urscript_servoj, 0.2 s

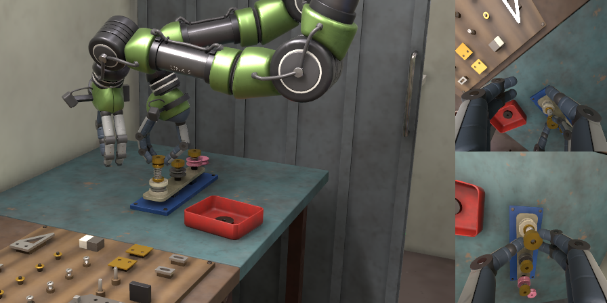R joints -29 37 42 10 -108 20, 564 59 111, 17 2 -99, 97 17 17, 18, tips 0 -17 143, 12 19 146, -12 17 146. L joints 3 13 86 29 -71 131, 600 199 154, 0 0 -100, 73 -68 0, 46, tips 0 32 146, 12 -31 146, -12 -31 147. Torso joints 829. Base. Camera -100 1277 560, 37 -88 -30, -92 -39 2
servoj([-0.5088, 0.6506, 0.7315, 0.1720, -1.8767, 0.3516]) # right
rq_move(219) # right
set_thumb([0.000, -0.017, 0.143]) # right
set_index([0.012, 0.019, 0.146]) # right
set_middle([-0.012, 0.017, 0.146]) # right
servoj([0.0547, 0.2278, 1.4940, 0.5092, -1.2351, 2.2902]) # left
rq_move(163) # left
set_thumb([0.000, 0.032, 0.146]) # left
set_index([0.012, -0.031, 0.146]) # left
set_middle([-0.012, -0.031, 0.147]) # left
set_torso([0.829])
set_base([0.000, 0.000, 0.0000])

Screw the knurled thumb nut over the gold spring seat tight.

servoj([-0.4880, 0.6175, 0.7925, 0.3707, -1.7805, 0.7899]) # right
rq_move(248) # right
set_thumb([0.000, 0.023, 0.116]) # right
set_index([0.012, -0.018, 0.126]) # right
set_middle([-0.012, -0.017, 0.127]) # right
servoj([0.0548, 0.2290, 1.4915, 0.5094, -1.2344, 2.2896]) # left
set_thumb([0.000, 0.032, 0.145]) # left
set_base([0.000, 0.000, 0.0005])
